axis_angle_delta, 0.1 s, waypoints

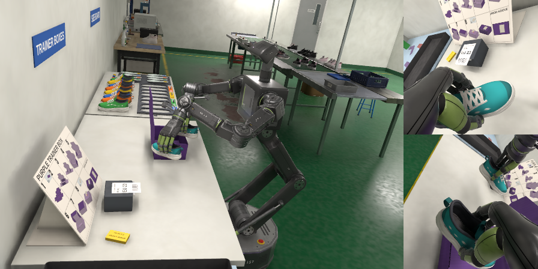R 455 63 155, 1 3 -100, 37 93 3, 45, tips 15 19 125, 21 81 126, 5 77 126, -12 76 121, -28 76 109. L 594 322 165, 1 1 -100, -68 -73 -1, 44, tips 15 -15 125, 22 -75 126, 4 -74 125, -12 -74 122, -27 -73 109. Base. Camera 806 1706 839, -24 -89 -39, -97 21 12

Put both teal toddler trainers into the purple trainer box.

right position: 1.4 -1.1 -0.2; rotation: 0.00 -0.02 -1.00 16.8; gripper: 3.0; thumb: 0.0 2.1 -0.4; index: -0.1 -0.6 -0.1; middle: 0.0 -1.4 -0.4; ring: 0.0 -0.1 0.0; little: 0.0 0.0 0.0
left position: -3.0 -1.9 0.0; rotation: 0.00 0.00 -1.00 16.7; gripper: 3.0; thumb: 0.0 -2.3 -0.4; index: -0.1 1.3 -0.3; middle: 0.0 0.6 -0.1; ring: 0.0 0.3 -0.1; little: 0.0 0.0 0.0
base: 0.0 0.0 0.0
